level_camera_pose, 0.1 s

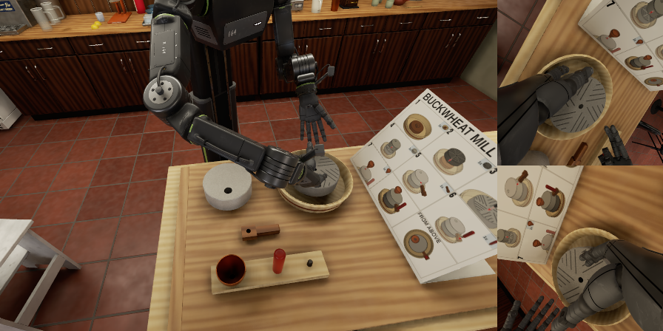R 167 458 445, 39 20 90, 42 83 -37, 81, tips 13 -9 104, 20 90 104, 5 90 106, -9 34 57, -18 33 51. L 196 447 565, 0 15 -99, -30 -94 -15, 41, tips 58 -74 73, 29 -123 78, 4 -131 83, -19 -124 79, -41 -103 70. Base. Camera 633, -2 73 69, 100 2 0
R542614361539520590542583463081t500500500i500500500m500500500r500500500l500500500 L549612391500515401470406485041t500500500i500500500m500500500r500500500l500500500 B500500500

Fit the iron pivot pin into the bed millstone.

R541616357537530588540581456066t499512501i500488501m500488500r500500499l500500499 L550612392500515401471406485041m500500499l500500499
